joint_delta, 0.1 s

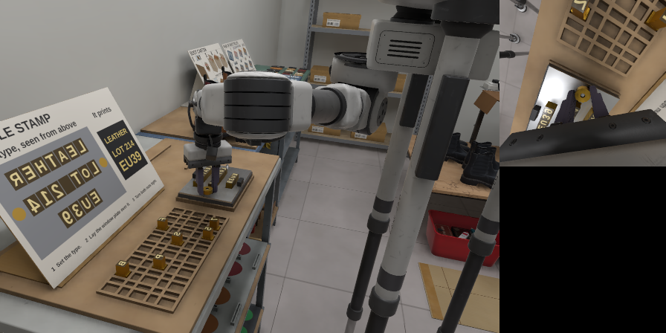R joints -72 101 100 136 89 75 166, 572 32 55, 0 0 -100, 76 65 0, 27. Torso joints 677. Base. Camera 264 805 502, 23 -88 -42, -96 -28 6

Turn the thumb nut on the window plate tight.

R500500500500500500510515 B500500500
